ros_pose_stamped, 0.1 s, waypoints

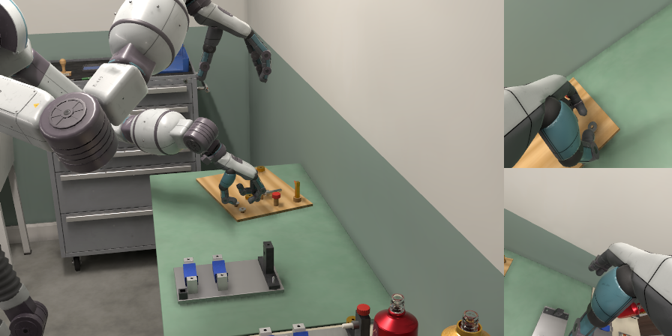R 700 -123 523, 0 0 -100, 100 0 0, 119, tips 21 -14 152, 30 130 154, 6 130 155. L 720 207 37, 0 2 -100, -99 -15 0, 18, tips 24 -32 133, 25 -85 135, 8 -54 93. Camera 699 -1644 892, 3 93 -37, 100 -3 -2
right_pose: {position: {x: 0.7001, y: -0.1226, z: 0.5231}, orientation: {x: -0.707, y: -0.707, z: 0.000, w: 0.002}}
right_gripper: {position: 0.1190}
right_thumb: {thumb_x: 0.0213, thumb_y: -0.0136, thumb_z: 0.1519}
right_index: {index_x: 0.0299, index_y: 0.1296, index_z: 0.1536}
right_middle: {middle_x: 0.0057, middle_y: 0.1303, middle_z: 0.1545}
left_pose: {position: {x: 0.7201, y: 0.2070, z: 0.0371}, orientation: {x: -0.758, y: 0.653, z: 0.006, w: 0.005}}
left_gripper: {position: 0.0176}
left_thumb: {thumb_x: 0.0240, thumb_y: -0.0315, thumb_z: 0.1330}
left_index: {index_x: 0.0254, index_y: -0.0847, index_z: 0.1351}
left_middle: {middle_x: 0.0085, middle_y: -0.0543, middle_z: 0.0930}

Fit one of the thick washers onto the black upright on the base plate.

right_pose: {position: {x: 0.7000, y: -0.1228, z: 0.5237}, orientation: {x: -0.707, y: -0.707, z: 0.000, w: 0.000}}
left_pose: {position: {x: 0.7207, y: 0.2068, z: 0.0310}, orientation: {x: -0.757, y: 0.653, z: 0.005, w: 0.005}}
left_gripper: {position: 0.0175}
left_thumb: {thumb_x: 0.0239, thumb_y: -0.0317, thumb_z: 0.1329}
left_index: {index_x: 0.0249, index_y: -0.0848, index_z: 0.1357}
left_middle: {middle_x: 0.0077, middle_y: -0.0543, middle_z: 0.0930}
